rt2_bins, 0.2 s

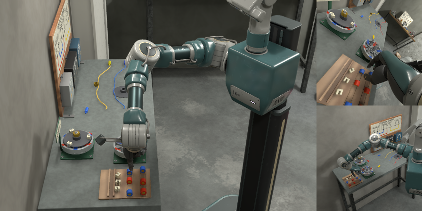R 553 -86 56, 0 0 -100, -62 -78 0, 10, tips 15 29 125, 15 65 125, 7 44 75, -10 40 67, -22 39 59. Base. Camera 1256 846 1063, -55 -62 -55, -75 66 1

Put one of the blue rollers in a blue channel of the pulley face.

0 128 127 119 128 128 130 229 128 128 128 128 128 128 128 128 128 128 128 128 128 128 128 128 128 128
